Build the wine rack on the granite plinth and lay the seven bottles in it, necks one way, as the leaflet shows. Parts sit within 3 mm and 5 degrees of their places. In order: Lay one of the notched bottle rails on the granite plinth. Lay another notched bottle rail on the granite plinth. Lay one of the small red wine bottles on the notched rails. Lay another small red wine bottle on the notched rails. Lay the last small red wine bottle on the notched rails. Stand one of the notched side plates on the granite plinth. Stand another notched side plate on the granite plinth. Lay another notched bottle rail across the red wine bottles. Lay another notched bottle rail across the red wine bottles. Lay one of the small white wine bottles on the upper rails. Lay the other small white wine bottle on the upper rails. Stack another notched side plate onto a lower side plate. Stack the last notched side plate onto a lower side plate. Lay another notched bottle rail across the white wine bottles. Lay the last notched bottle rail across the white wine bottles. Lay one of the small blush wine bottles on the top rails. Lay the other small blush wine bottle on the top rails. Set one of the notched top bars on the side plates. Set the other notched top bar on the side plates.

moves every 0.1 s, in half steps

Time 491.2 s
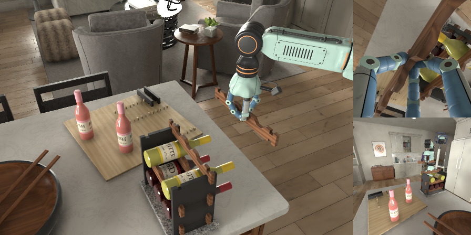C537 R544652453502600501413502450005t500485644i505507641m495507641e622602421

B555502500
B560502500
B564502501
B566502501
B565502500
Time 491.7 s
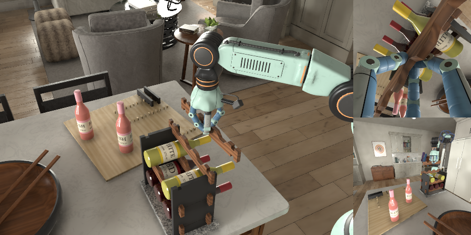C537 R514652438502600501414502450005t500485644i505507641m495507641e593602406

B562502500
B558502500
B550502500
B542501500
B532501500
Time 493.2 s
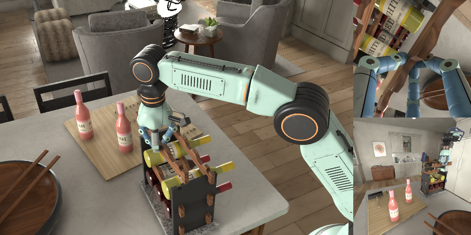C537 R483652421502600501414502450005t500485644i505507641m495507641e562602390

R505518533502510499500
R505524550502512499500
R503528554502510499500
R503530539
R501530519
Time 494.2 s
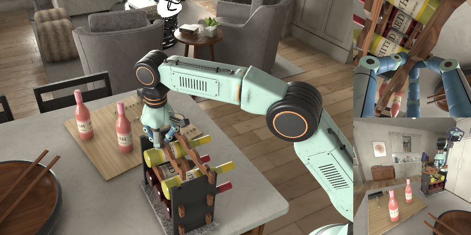C537 R484661434503600502410503457005t500485644i505507641m495507641e560604395

R493526500495500503500
R493536500
R496538501498498504500
R497532499
R500522500500500500500
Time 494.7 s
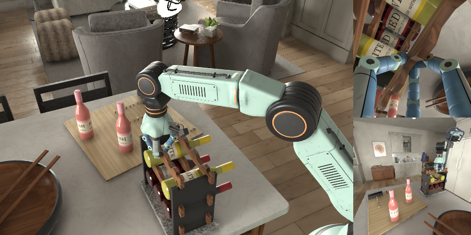C537 R482669434501600499410500456005t500485644i505507641m495507641e560605396

R499512498
hold
R500500500
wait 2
R501502502
R501502502499500498500
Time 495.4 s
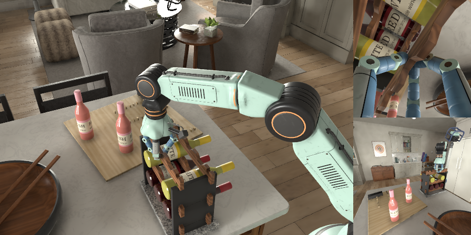C537 R482671434501600499410501456005t500485644i505507641m495507641e560605396

R501504502
R500508500
R500510500
R500510500
R500500500
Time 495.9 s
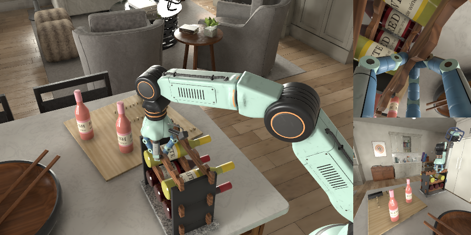C537 R482672434502600499410501456005t500485644i505507641m495507641e559605396

R500498500
Rm522483479
hold
hold
hold
R500496500
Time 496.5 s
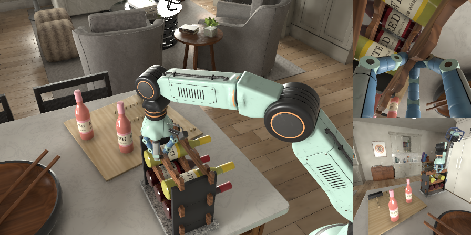C537 R482672434502600499410501456005t500485644i505507641m495507641e559605396

R500494500
hold
R500498500
hold
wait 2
R499500498501500502500
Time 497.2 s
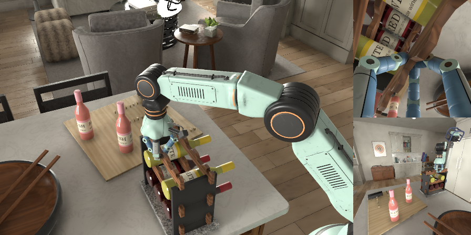C537 R482671434502600499410501456005t500485644i505507641m495507641e559605396

R499502498
R502506499
R500508500
R500510500
R500510500
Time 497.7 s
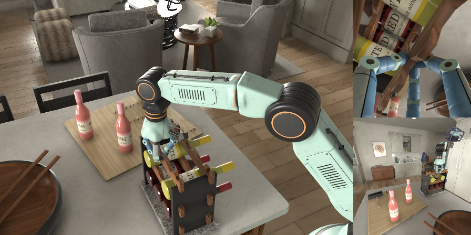C537 R482674434501600499410501456005t500485644i505507641m495507641e560605396

R500510500
R500510500
R500510500
R500500500
hold
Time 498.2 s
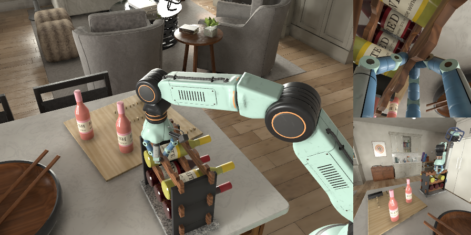C537 R482675434501600499410501456005t500485644i505507641m495507641e560605396

hold
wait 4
R503500501498500501500
hold
R503500501
R501498502501500502500
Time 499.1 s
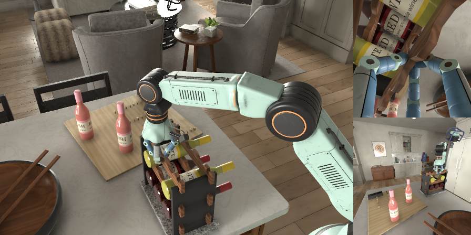C537 R483675434501600498410500456005t500485644i505507641m495507641e560605396

R498500501
R497500499
R496500498
R496500498
hold
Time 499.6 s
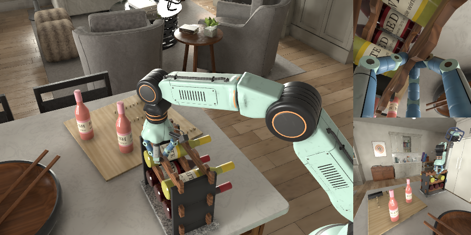C537 R482675434500600499410500456005t500485644i505507641m495507641e560605396

R501500497
R502502499
R503502501
hold
R500500500
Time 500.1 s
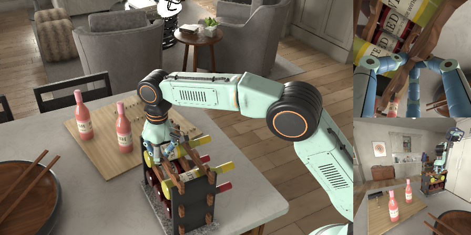C537 R482675434500600499410499456005t500485644i505507641m495507641e560604396

R498504501
R500508500
R500510500
R500510500
R500512500
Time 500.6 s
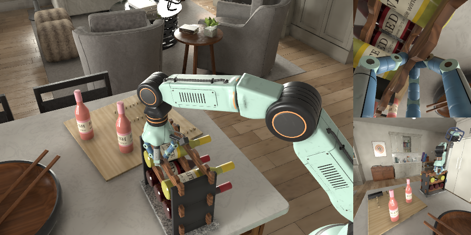C537 R482677434500600499410499456005t500485644i505507641m495507641e560605396

R500500500
hold
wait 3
Rt500522486i479484481m520485482
Rt500511495i490492493m510492493
Rt500499500i500500501m500500501
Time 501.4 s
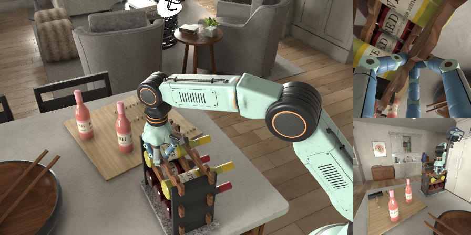C537 R482677434500600499410499456006t500485644i505507641m495507641e560605396

Rt500498500i502501500m498501500
hold
hold
hold
hold
R500480500t500491501i510505502m490505502
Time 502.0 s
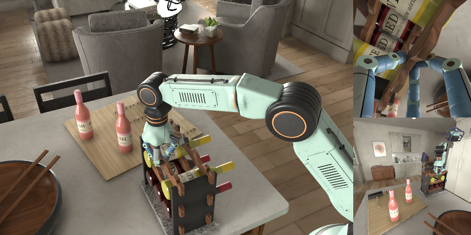C537 R482677434500600499410500456011t500482645i507509642m492509641e560605396

R499458498t500474501i528513504m473513504
R494438492501500504500t500467501i536517504m466516504
R485426486500500510500t500478501i526512503m474512503
R476430475499500516500
R470442470498500518500t500499500
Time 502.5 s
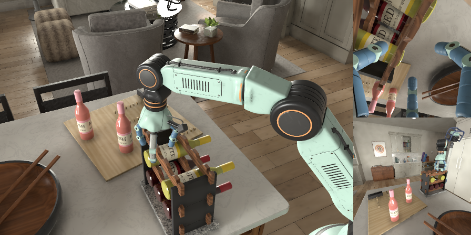C537 R480663431495600499410495456078t500451646i540524646m461523646e562603394

R472454473499500516500
R479470480499500513500
R488486489
hold
R500500500
hold
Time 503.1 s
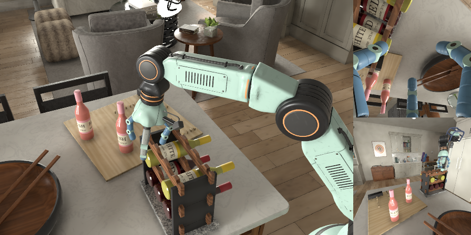C537 R474654426484599498411485456081t500451646i542525647m458525646e564601392

hold
B494500500
B484499500
B472498500
B461497500
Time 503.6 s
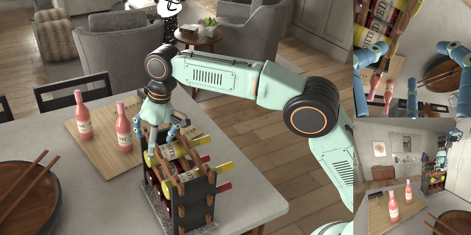C537 R481654430484599498411485456082t500451646i542525647m458525646e569601395

B451497500
B444496500
B439496500
B436496500
B435496500
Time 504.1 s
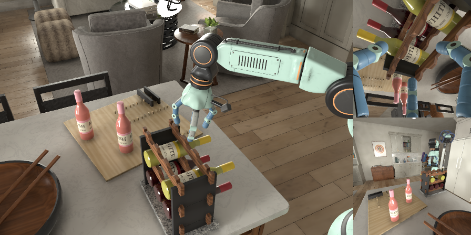C537 R510654446484599498411485456082t500451646i542525647m458525646e596601410

B436496500
B438496500
B444496500
B451497500
B460497500
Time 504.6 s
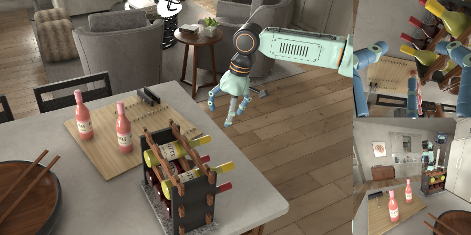C537 R537654461484599498411484456082t500451646i542525647m458525646e624601426

B470498500
B482499500
B492499500
B499498500
B501496500
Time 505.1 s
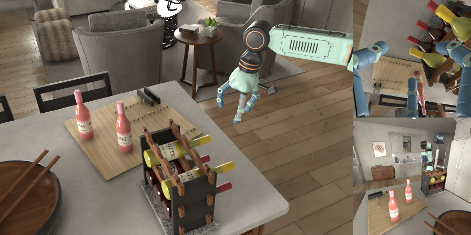C537 R542654465484599498411484456082t500451646i542525647m458525646e632601431

B501492500
B500489500
B499486500
B499483499
B500480499
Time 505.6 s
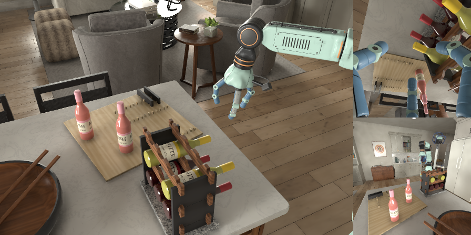C537 R539654471484599498411485456082t500451646i542525647m458525646e629601436

B500477500
R498500501 B500474500
B501472500
B501470500
B501468500
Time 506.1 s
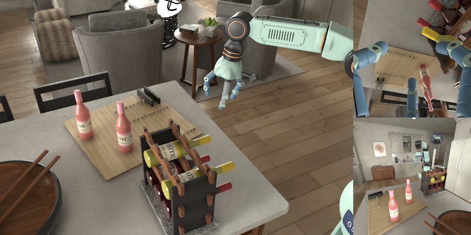C537 R532654485484599498411485456082t500451646i542525647m458525646e622601449

B500466500
B500464500
B501464500
B501462499
B501461499
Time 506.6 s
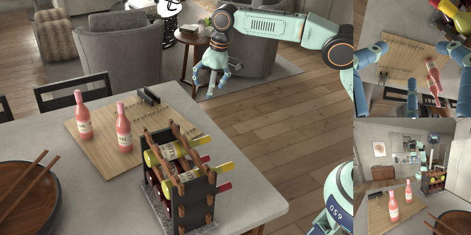C537 R523654503484599498411485457082t500451646i542525647m458525646e614601467

B500461500
B500461500
B501461500
B501461500
B501462500
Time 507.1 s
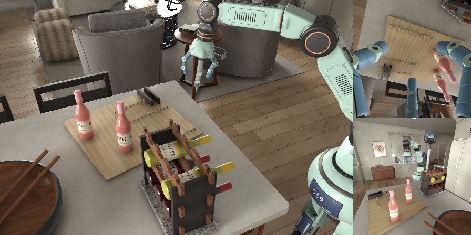C537 R514654522484599498411485457082t500451646i542525647m458525646e604601486

B501463499
B500464499
B500464500
B501466500
B501468500
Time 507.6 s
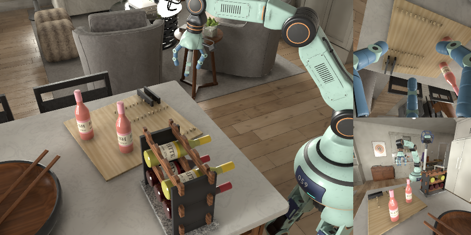C537 R505654540484599498411485457082t500451646i542525647m458525646e595601504

B500470500
B500472500
B500475500
B501477500
B501480500
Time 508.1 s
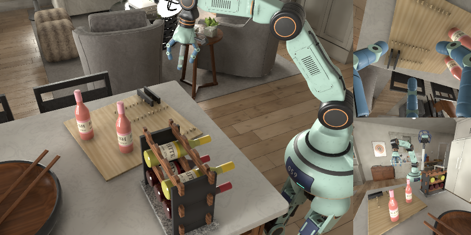C537 R499654552484599498411485457082t500451646i542525647m458525646e589601517

B500483499
B500486499
B500489500
B500492500
B500495500
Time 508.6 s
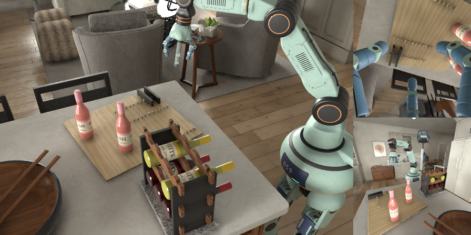C537 R496654558484599498411485457082t500451646i542525647m458525646e586601523

hold
hold
R490510482500500507500
R477524467499500513500
R466534451500500517500
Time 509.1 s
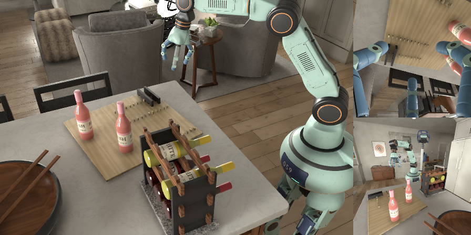C537 R493657553478598498412479457082t500451646i542525647m458525646e587599522

R457540437500500522500
R447540427500500524500
R443538425499500523500
R439536423499500520500
R438534421498500518500
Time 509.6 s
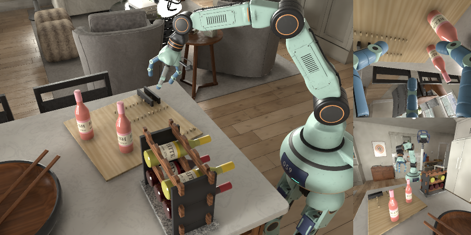C537 R478668533460591497418462457082t500451646i542525647m458525646e587598514

R437532422500498517500
R435530423499498516500
R438530428500500514500
R445528438499500513500
R458524453500500510500
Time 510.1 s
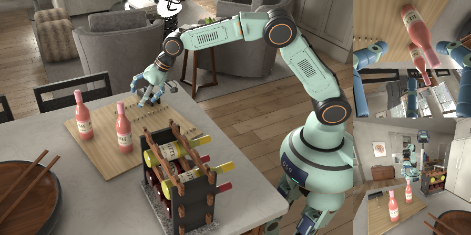C537 R462675515449586497423453457082t500451646i542525647m458525646e579603508

R472520470499500506500
R485512486
hold
hold
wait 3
R498500501
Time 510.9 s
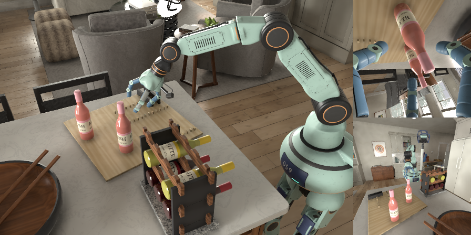C537 R459677512447585496424451457082t500451646i542525647m458525646e577605506

hold
hold
hold
R490516500
R477534499
R467552498499500503500
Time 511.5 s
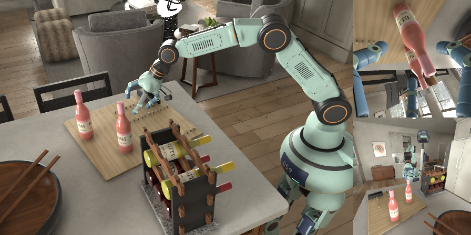C537 R456681512447585497424451457082t500451646i542525647m458525646e574607507

R460562498
R458566500
R460566498
R464558498
R469548497
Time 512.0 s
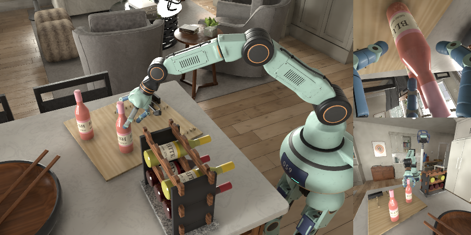C537 R446698511447585496424450458082t500451646i542525647m458525646e563620507

R477538499
R483528500
R490514500
hold
hold
hold
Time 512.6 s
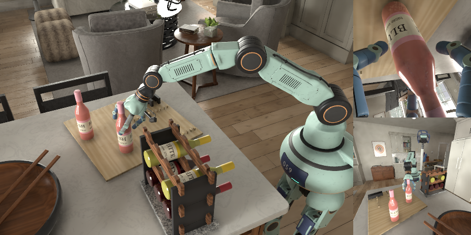C537 R442704511446584496424450458082t500451646i542525647m458525646e559626507

Rt500505500i496497500m504497500
hold
Rt500505500i496497500m504497500
Rt500505500i496498500m504498500
Rt500505500i496498500m504498500
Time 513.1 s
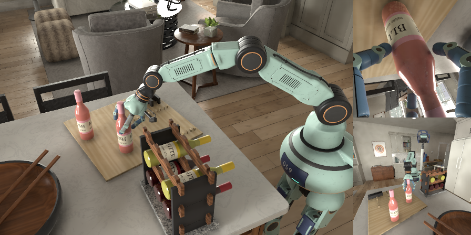C537 R442704511446584496424450458070t500458646i537521647m463521646e559626507

Rt500504500i495498500m504498500
Rt500500501i496497500m504498500
Rt500499500i496497500m504498500
Ri500499500m504498500
Rm504498500
Ri500501500m504498500
Rt500507499i490495498m508495498
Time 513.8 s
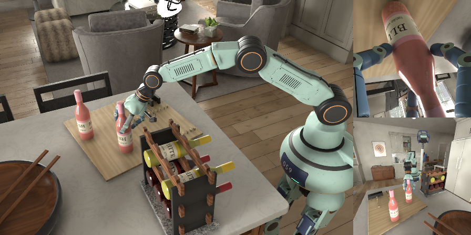C537 R442704511446584496424450458063t500458646i535520647m469519647e559626507

Rt500521495i474485490m523486491
R500502500t500532489i461478479m536479479
R500498500t500533487i459477476m539477476
R500484500
R500470500
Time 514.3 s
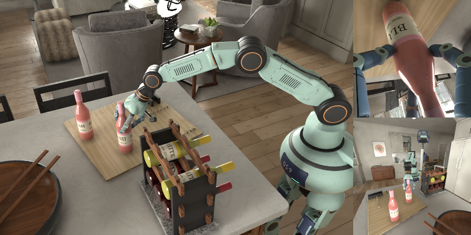C537 R442703511447585497424451457057t500461646i533518646m471517646e559626507

R500460500i459478476m537479477
R500462500m538481477
R502476499
R503486501
hold
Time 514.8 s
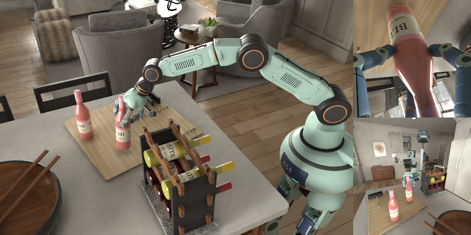C537 R442697511447584496424450457056t500462646i532517646m471515646e560624507

hold
Rm539482477
hold
R502482499
R502460499500498500500
R504432499498496501500
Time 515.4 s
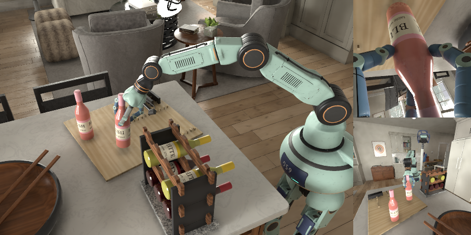C537 R442693511447584496425450457056t500462646i532517646m471515646e561623507

R509412499498494504500
R513398498498492504500i459479476m539483477
R519392496498486504500
R524390493497480507500
R530392491495474511500
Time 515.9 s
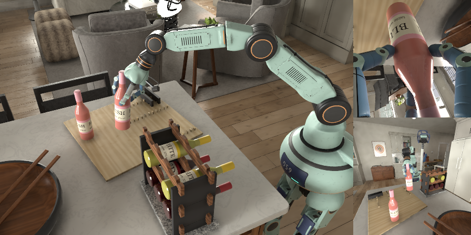C537 R445670510445583490430447451056t500462646i532518646m471516646e568614508

R535398491495470513500
R539406490497466514500
R541418489499466516500
R541428489497466517500
R541436489499464516500
